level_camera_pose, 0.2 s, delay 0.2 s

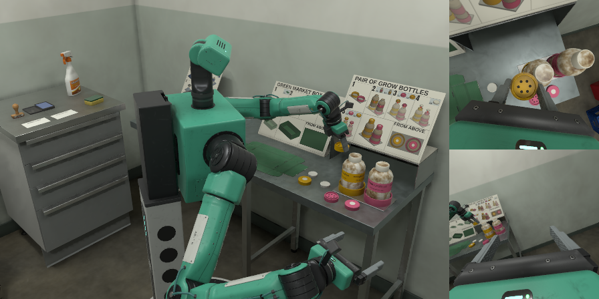R 314 703 847, 80 7 60, 59 12 -80, 110. L 457 771 1584, 36 92 12, 31 0 -95, 56. Base. Camera 968, -1 44 90, 100 2 0
R578676462580507560559512420110 L614693646536592512531500405056 B500500500

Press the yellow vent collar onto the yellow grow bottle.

L617692643537592511531500405042
